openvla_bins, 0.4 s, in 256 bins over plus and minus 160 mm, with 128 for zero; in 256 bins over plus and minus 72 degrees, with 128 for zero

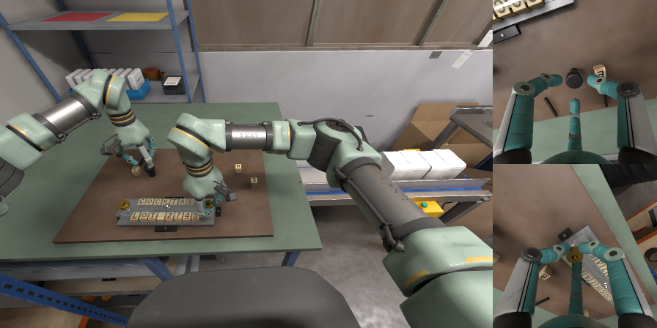R -106 114 545, -1 70 71, -92 27 -28, 20, tips 0 -17 145, 14 6 145, -17 14 147. L -333 -12 640, 0 71 71, -96 19 -19, 45, tips 0 31 147, 27 -15 147, -27 -15 146. Base. Head -3 45. Camera 1433, 0 -71 -71

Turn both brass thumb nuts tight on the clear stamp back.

126 127 129 128 128 128 0 127 115 136 146 129 139 116 147 142 129 130 132 128 128 128 82 128 128 128 128 128 128 128 128 128 128 128 128 128 128
